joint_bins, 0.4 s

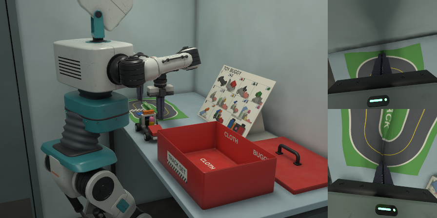R joints 93 1 -108 79 -83 73 10, 446 45 794, 0 0 -100, 92 -40 0, 3. L joints 91 40 -109 61 -93 73 -91, 600 400 795, 9 19 -98, 92 -40 1, 4. Torso joints 305. Base. Camera -698 -1192 1375, 65 69 -30, 73 -69 -1

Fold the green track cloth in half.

134 130 132 133 132 133 129 12 138 131 122 135 133 132 130 12 128 128 128 128
